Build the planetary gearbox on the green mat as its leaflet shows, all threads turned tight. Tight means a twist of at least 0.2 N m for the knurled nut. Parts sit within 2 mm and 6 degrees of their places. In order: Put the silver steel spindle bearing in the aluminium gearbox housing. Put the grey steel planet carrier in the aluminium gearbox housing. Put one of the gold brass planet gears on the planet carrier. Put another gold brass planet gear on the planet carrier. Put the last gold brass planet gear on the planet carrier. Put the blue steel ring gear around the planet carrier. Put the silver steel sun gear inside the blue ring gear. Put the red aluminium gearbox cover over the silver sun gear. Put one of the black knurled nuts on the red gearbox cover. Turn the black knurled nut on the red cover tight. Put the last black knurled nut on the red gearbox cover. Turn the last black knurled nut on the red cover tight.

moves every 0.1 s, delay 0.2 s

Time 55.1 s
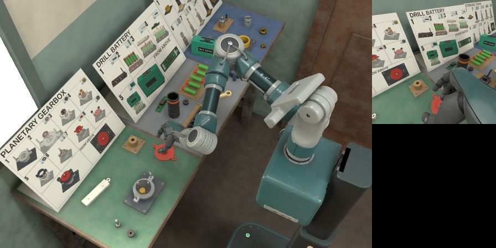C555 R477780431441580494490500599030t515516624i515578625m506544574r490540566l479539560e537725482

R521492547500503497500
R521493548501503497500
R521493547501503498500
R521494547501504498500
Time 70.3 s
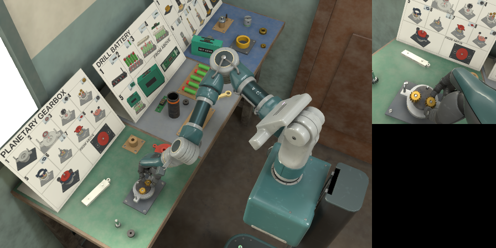C555 R465802403482594472416500555013t515526625i515563626m507544566r490541559l479541553e532734474

R501499499500499500500t500496500i499508500m500500501r500500501l500500501
R501495499t500497500i499509500m500500502r500500502
R501490499t500499500i500507500m500501504r500500503l500500502
R501484498t500501500i500501500m500501504r500501503
R500482498r500500503l500500502
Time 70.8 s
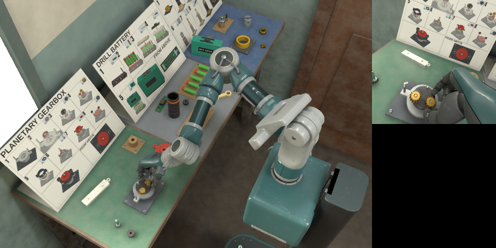C555 R465802403482594471416500554020t515522625i515570625m507544567r490541560l478541554e533733474

R500488498m500500502
Rm500500502r500500502l500500502
Rr500500502
R500499499r500499501
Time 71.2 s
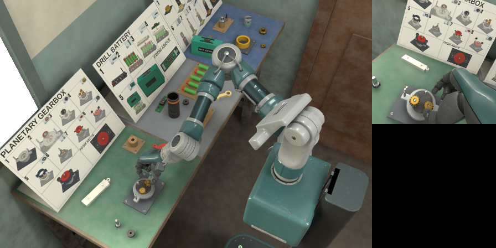C555 R465796403482594471416500554020t515523625i515572625m507545571r490541564l478540557e534730474

R501499500500501500500t500497500i500502500m500499501r500499501l500499501
R505495505500504501500t500493500i500507500e504496501
R509491510499509501500t500493500m500499501e508494504
R513487517499513501500l501500501e513493507
R516486523499516501500
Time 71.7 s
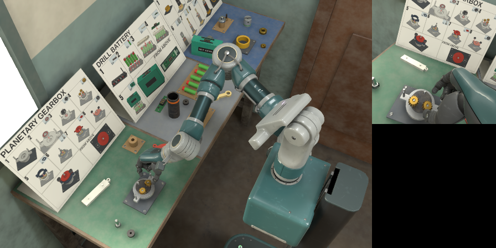C555 R466795404481594472417500556024t515520625i515574625m507544573r490541566l478540559e534729474

R517486528499518501500l501500501
R517487532499519501500
R516488536499519502500
R516489538499519502500
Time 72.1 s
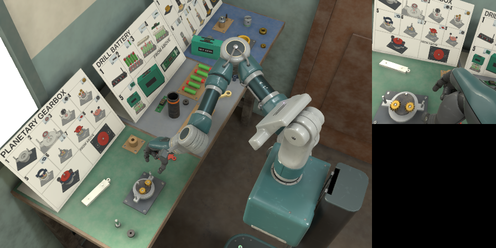C555 R472789414473593475432500574030t515515625i515578625m507543574r490540566l479540559e541726478

R515490541499519502500
R514490544499519502500e532498511
R513491547500519502500e534498511
R513492548500519501500
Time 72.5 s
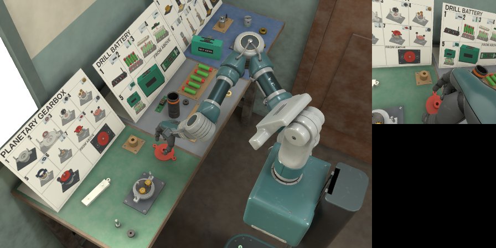C555 R478784431464592482456500590031t515515625i515578625m507543574r490540566l479539560e553726484

R512493550500518501500
R511493551500518502500
R511494551500518502500
R511494551500517502500
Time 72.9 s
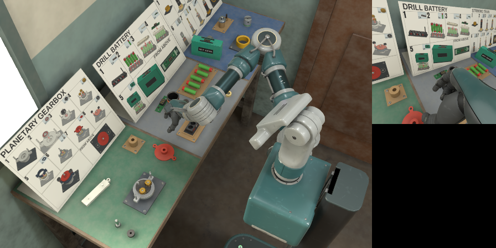C555 R483781453458590492482500598031t515515625i515578625m507543574r490540566l479539560e568726488

R511495551501517502500e526503503
R512495551501517502500e521503501
R512496551501516502500e521503501
R513497551501516502500
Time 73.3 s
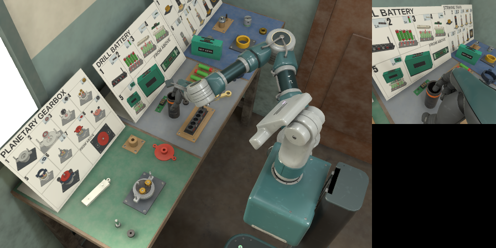C555 R488778477455589503508500600031t515515625i515578625m507543574r490540566l479539560e579729490

R514497551501516502500
R516498550501516502500
R518498549501516502500
R520498548501516502500
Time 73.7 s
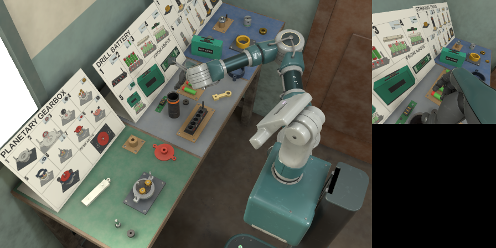C555 R493777500455588515531500595031t515515625i515578625m507543574r490540566l479539560e587730490

R523498547501516501500
R526499545502516501500
R530500543502516502500
R534501540502516502500e513501498
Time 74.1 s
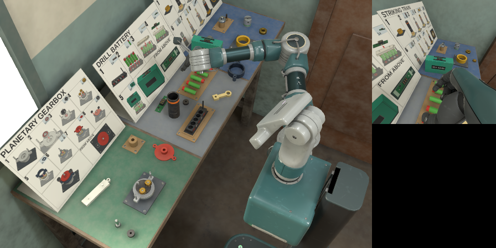C555 R502777522457587526553500585031t515515625i515578625m507543574r490540566l479539560e592733490

R538502536502516501500
R542502531502516501500
R546504527501515501500
R548505524501513501500
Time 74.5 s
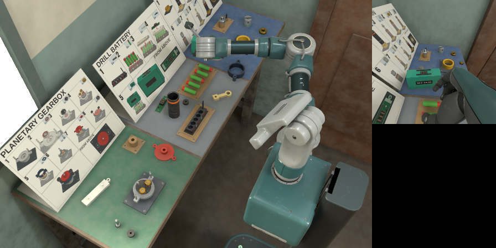C555 R516777541463585538571500570031t515515625i515578625m507543574r490540566l479539560e597734489

R550506520501512501500
R551506516502512501500
R551507514502511500500
R551508513501510500500
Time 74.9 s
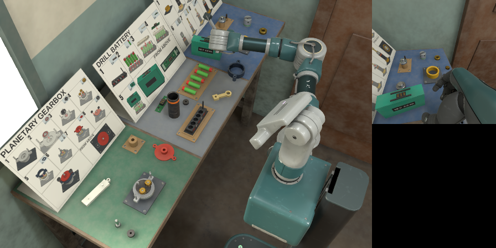C555 R537780552470584545584500554031t515515625i515578625m507543574r490540566l479539560e608738487

R551510513501509500500
R551511514501509500500
R550513515501508500500
R548515517501507500500
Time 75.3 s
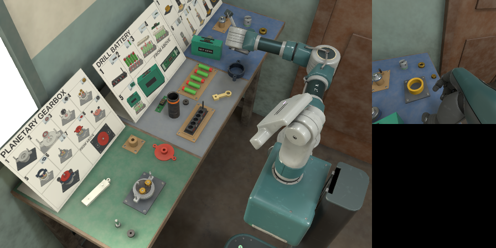C555 R559784559477583551591500541031t515515625i515578625m507543574r490540566l479539560e619742483

R546519521501506500500
R542523524501505500500
R534527526501504500500
R526531526501503501500
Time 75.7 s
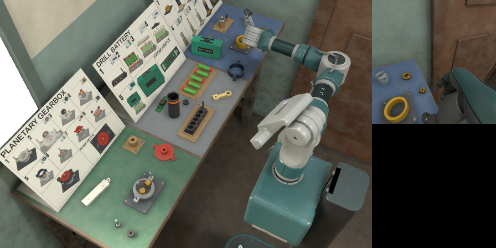C555 R580791568483582554595500531031t515515625i515578625m507543574r490540566l479539560e627745478

R514531522501502500500
R504526515
R499515507
hold
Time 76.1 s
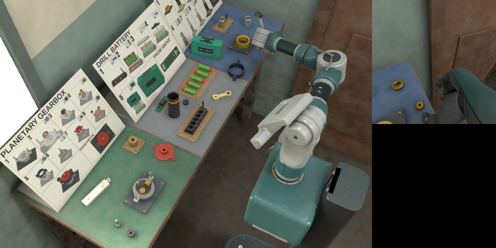C555 R592804579485582555596500527031t515515625i515578625m507543574r490540566l479539560e623744480

hold
hold
hold
hold
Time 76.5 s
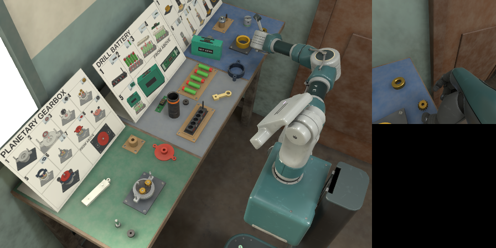C555 R592808581485582556596499527031t515515625i515578625m507543574r490540566l479539560e620744482

R498505502t500506500i500495500
R496511505
R496513507i500495500
R497511506t500505500i500494500
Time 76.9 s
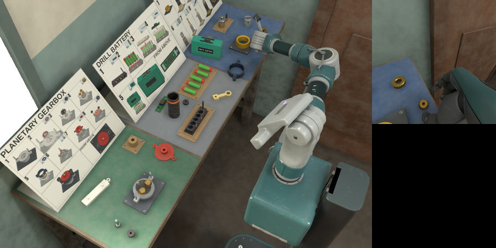C555 R592809582485582556596499527027t515518625i515576625m507543574r490540566l479539560e619744482

R498509505t500505500
R499508504i500494500
R500504502t500505500i500494500
Rt499505500i500494500
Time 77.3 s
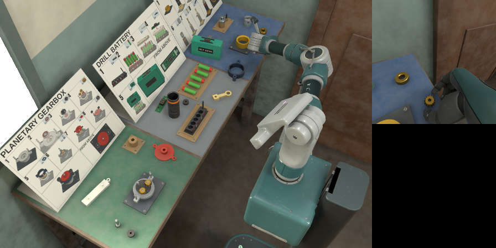C555 R590815586485582556596499527017t515524625i515569626m507543574r490540566l479539560e613744485

R500501499t499506500i500494500
Rt499506500i501493500
Rt499502499i500496499
Rt500506498i501493498l500500499
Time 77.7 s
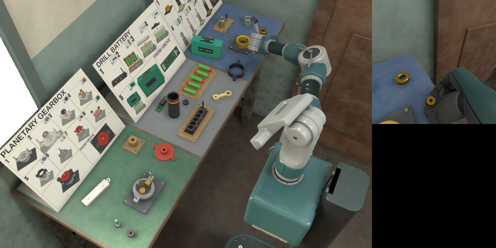C555 R590815586485582556596499527012t516528625i515565626m507543574r490540566l479539560e611744486

R499501499499500501500t500510497i502489497m500500497r500500497l500500497
Rt500514496i502486496
Rm500500497r500500497l501500497
R498500498m500500497r500500497l501501498
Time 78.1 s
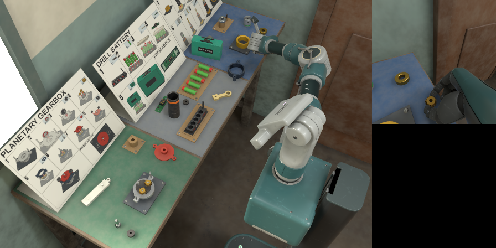C555 R590815586485582556597500526010t516529625i516564626m507544572r490540564l479540558e611744486

R497493495500499500500t501512497m500500497l501501498
R494484491500498500500m500500497r500500497l500500498
R486474483500497500500t502510498i502488497m500500497l500500498
R478469475500496500500t501507499i501492498m500500497r500501497l500500498
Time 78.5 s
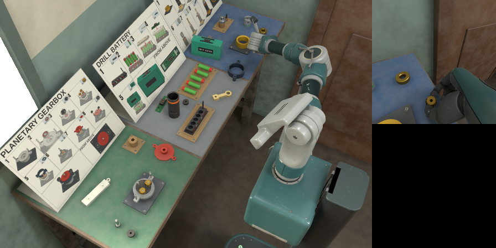C555 R589813586485582555596500527009t515529624i515564626m507544568r490540561l479540555e612744485

R468469472501495500500
R462472472500494500500t501509498m500501499l500501499
R456475474500493500500t501510497i501491497m500501499r499501499
R453478476500493500500t501511497i502489497m500501498l500501499
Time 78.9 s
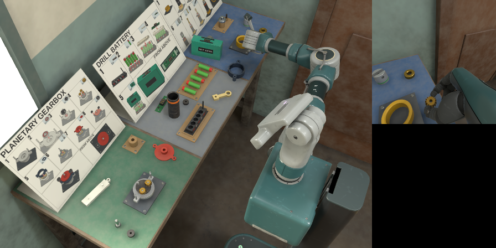C555 R578801576481582555594500533010t516528625i515563626m507544565r490541558l479540553e619744482

R451480479500494500500t501512497i502488497r500501499
R450482481500494500500t501511497i502489497r500501499e478492509
R449483482500494501500t501509498i501490497r500501499l500500499
R449485482500494501500t501506499i501493498m499500501l501500500
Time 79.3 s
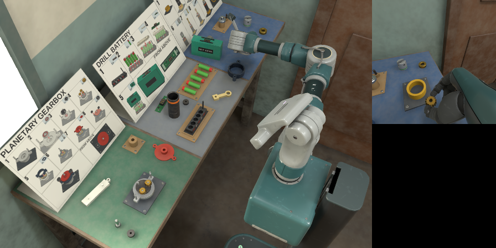C555 R558792566476582552591499542010t516529625i515563626m507545563r490542557l478542552e616742484

R449487482500494500500m499499502r500500501l500499501e468491508
R448487482500493500500i501494498r500499502l500499502e466488508
R449487480500493500500m500500502r500499502
R451489477500494500500
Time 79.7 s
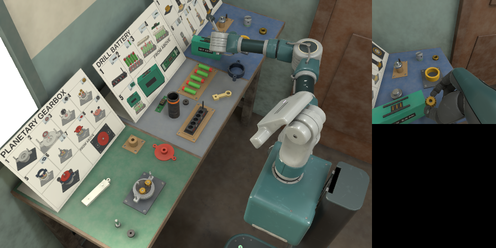C555 R535787559471582550587500550011t516528625i515563626m506544565r490542557l478541552e604739488

R452490473500494500500
R454490469500494500500
R457491465500493500500
R460492461500493501500
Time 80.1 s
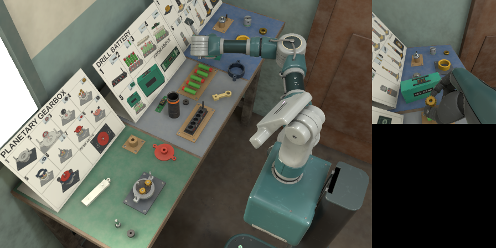C555 R513782549467582547582500558011t516528625i515564625m506544566r490542559l478541553e590735490

R465493457500494500500e475494499
R469494454500494500500e477493498
R472495452500494500500e478493497
R476496450500495500500
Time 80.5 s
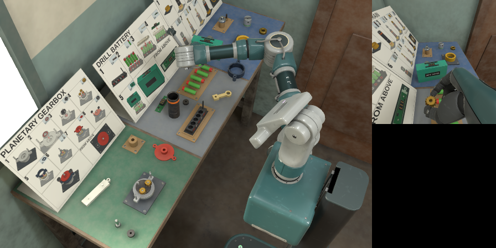C555 R497779532463582544576500565011t516528625i515564625m506545566r490542559l478541553e578732490

R479496448500495500500r500500501l501500501
R481497446500495500500
R484498445500495500500
R486498445499495500500t501508498i501492498r500500499e474490492
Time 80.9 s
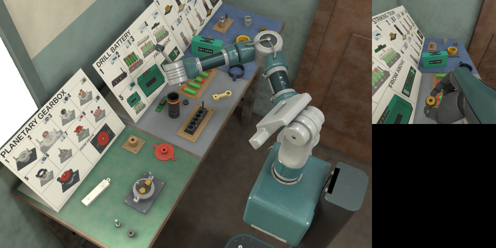C555 R486778510459582541570499571011t516528625i515564625m506545566r490542559l478541554e569730489

R487499445499495500500t501510498i501491498l500500499e472479488
R488499444500495500500t501511497i501490497m500500499r500501498l500501498e469470483
R490500443500495500500t501511497i502489497m500500498r500501498e468468479
R490500443500496500500t501512497i502487497r500501498l500501498e466467474
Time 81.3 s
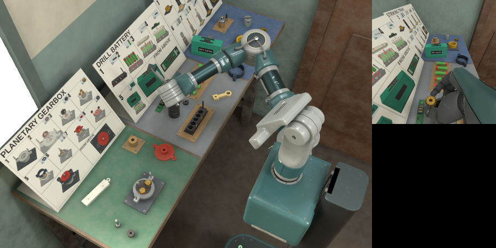C555 R480778487456582538565500576010t516529625i515564626m506545566r490542559l479541553e557725485

R491500444499496499500i502487496m500500498e465474472
R491501445499496499500e466491476
R491502445500495500500r499501499e466503478
R490503444500495500500t501511497i502489497
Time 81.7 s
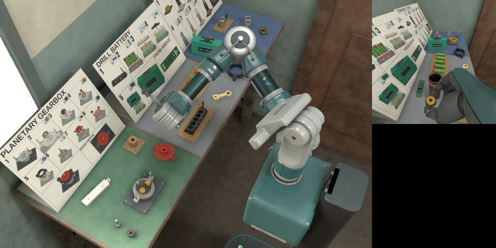C555 R475778462454582535560500580010t516529625i515563626m506545564r490543557l478542551e542712474

R489503444500495500500t500510497i501491497
R488505444499495500500t500506499i501494499
R487506445499495500500m500500502r500499502l501499501
R485507446500495500500m500500503l501499502
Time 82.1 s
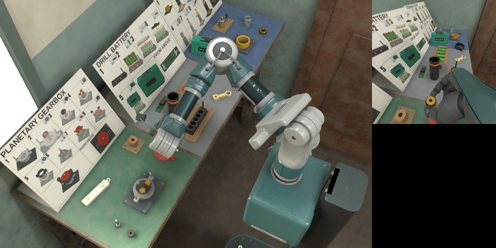C555 R471779439452581532554499584010t516529625i515563625m506544563r489543556l478542551e527713463

R484510447500495500500t501507498r500499502
R482513449500495500500
R481519454500495500500e475523466
R482524461500495500500m500500501r500500501l500500501e478538474
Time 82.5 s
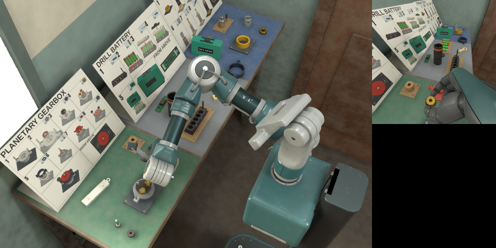C555 R464783416450582528548500588011t516529625i515564626m506544566r490542558l479541553e513716447

R488526475500496500500t500508498i501491497e486540487
R495524489500497501500t500509498i501490497m500500499r500500499l500500499e493532495
R500515497t500508498i501491497m500500498e498519501
Rt501507499i501493499m500500499
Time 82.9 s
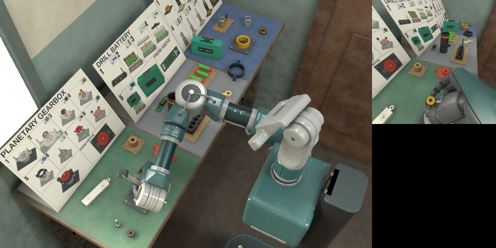C555 R457793402448582525543499590010t516529625i515564626m506544566r490542559l478541554e504729435

Rm500500501l501500501
Rr500500501
Rt500506498i501493498
hold
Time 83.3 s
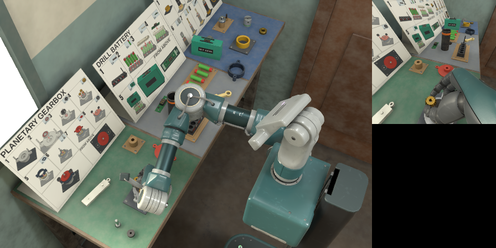C555 R457796401447581525542500591010t516529625i515564626m507544565r490542558l478541553e504734435

R501500500
hold
hold
hold
R501504500
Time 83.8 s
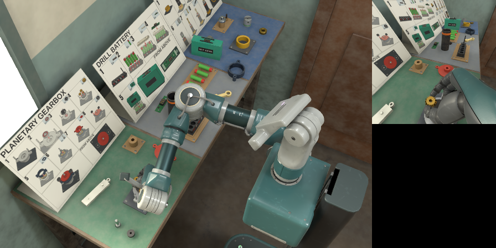C555 R457796402447581524542500591011t516528624i515563626m507544566r490542559l479541554e504734436

R501508500
R501509500
R501507499
R501507498e499510499
R500508498e500513502
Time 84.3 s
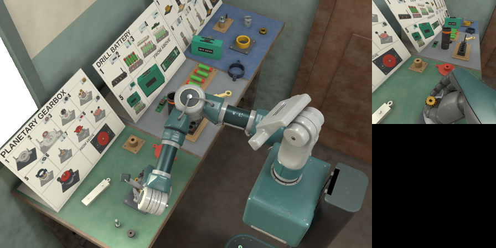C555 R458799402448582524542500591011t516528624i515563626m507544566r490542559l479541554e503736436

R500506499t501507499i501492498m500500501
Ri501493498
hold
hold
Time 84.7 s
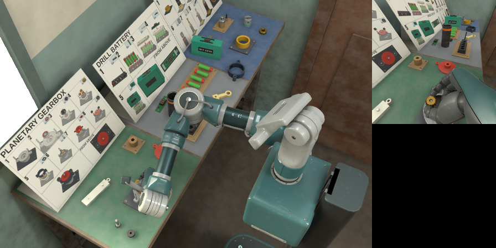C555 R457802402448582524542500591011t516528624i515564626m507544566r490542559l479541554e503739436

Rt500503499i500496499
R501500499500501500500t500499500i500499500
Ri500501500
Rt500499500i500502500
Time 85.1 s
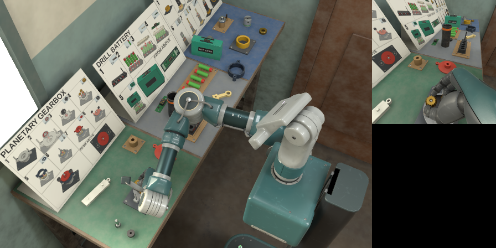C555 R457802402447582524542500591011t516528625i515564626m507544567r490542559l479541554e503739436

Rt500498500i500502500
R501498499500499500500t500497500i500503500
R501494499t500495500i500506500m500500502r500500502l500500502
R500489500t500497500i500504500r500499505l500498503e501489501
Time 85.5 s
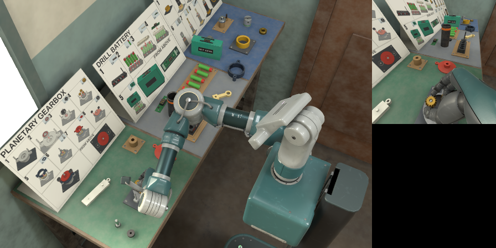C555 R458802402448582525543500590014t516526625i515566626m507544567r490542559l479541554e503740436

R501485500m500501503e501485500
R501482499m500500502r500498503l501499503e501484499
R501487499t499500500m500500502r500500502
Rm500500502r500500502
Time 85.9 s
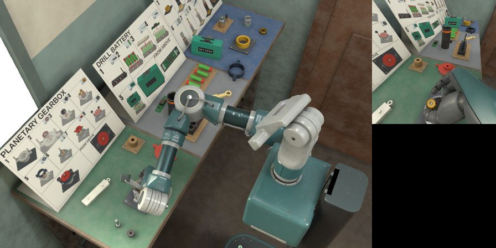C555 R458798402448582524542500591020t516523625i515571626m507545569r490541563l478539556e504736436

Rm500500502l500500502
R500500499
R502499501t500499500i500501500m499500502
R508493509500502499500t500493500i500507500e504491507
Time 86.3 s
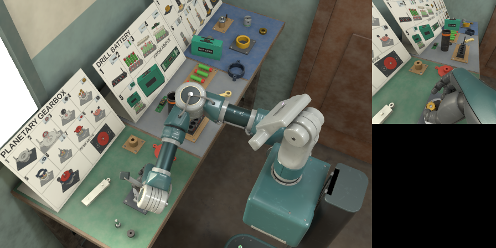C555 R458795402448582524542500591020t515522625i515571626m507544572r490541565l479539559e504733436

R515487520500505499500t500488500i500512500m500499501e509477513
R522485531499508499500t500484499i499516499m500499501e516464520
R526484539499509499500t500483499i499517499e522456522
R527485543499509498500t500482500i500517500e526453520
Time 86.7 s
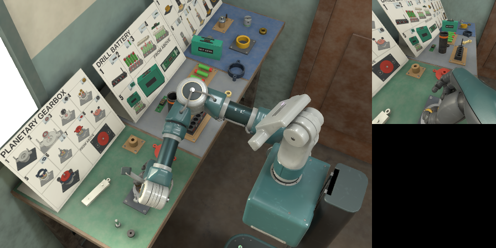C555 R461792406449582526545499589030t515516625i515578626m506544574r490541566l479539560e506728439

R527488545499509498500t500484499i500515499e528462522
R526490546499510498500e529478528
R525492547499510498500e530483527
R524493547499510498500t500499500e532482524
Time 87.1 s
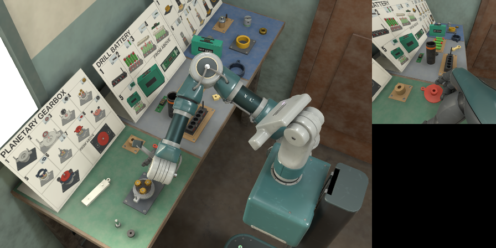C555 R472786425454583531556500583063t515494624i515601625m506543574r490541566l479539560e516710448

R524493546500509499500e533487525
R525495546500509499500e534495528
R525496546499510498500
R526497546499510498500
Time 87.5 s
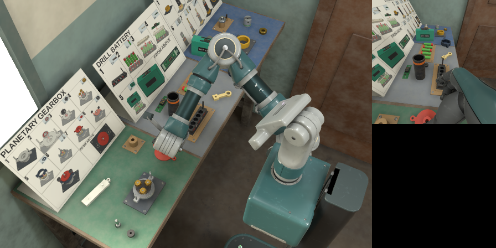C555 R482783446460584536567500574068t515490624i515603624m506543574r490541566l479539560e531703460

R527497545500510499500
R529498544500509499500
R530499543499509499500
R532500542499510499500
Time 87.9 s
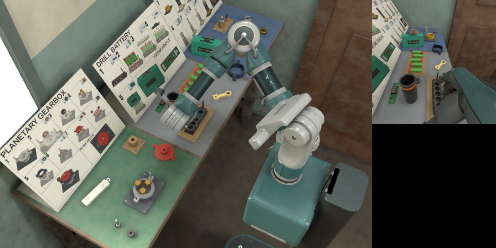C555 R494782467468586540577500564068t515490624i515603624m506543574r490541566l479539560e547703472

R533500541499510499500
R535501540499510499500
R536502539500510499500
R537504538500510499500
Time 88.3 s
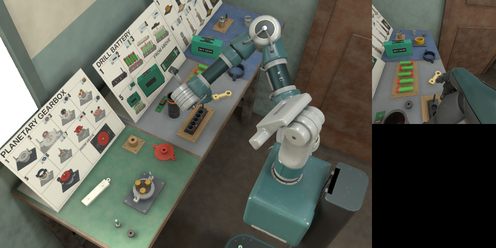C555 R508782486475587542585500552068t515490624i515603624m506543574r490541566l479539560e565707481

R537504537499509500500e544525511
R537505536499509500500e545533510
R538506536499510499500e542536507
R538508537499510499500e537534503
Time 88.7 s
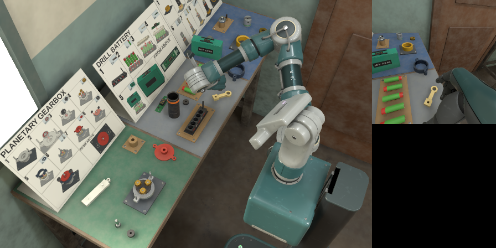C555 R524784503481588543592500540068t515490624i515603624m506543574r490541566l479539560e584715486

R537509537499510499500e533530500
R536511537500510499500e528525498
R535513538500510500500e523520497
R530518537499509500500e514515498
